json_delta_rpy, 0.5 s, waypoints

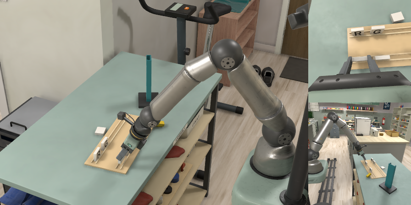R 570 197 63, 50 6 -87, 12 -99 0, 44. Base. Camera -132 1418 1192, 36 -76 -54, -90 -43 1

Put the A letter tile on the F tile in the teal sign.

{"arm": {"position": {"x": 30.9, "y": -135.7, "z": 122.1}, "rotation": {"roll": 0.1, "pitch": 0.3, "yaw": 6.5}, "grip": 0.34}, "base": {"forward": 0.0, "left": 0.1, "turn_left": 0.0}}
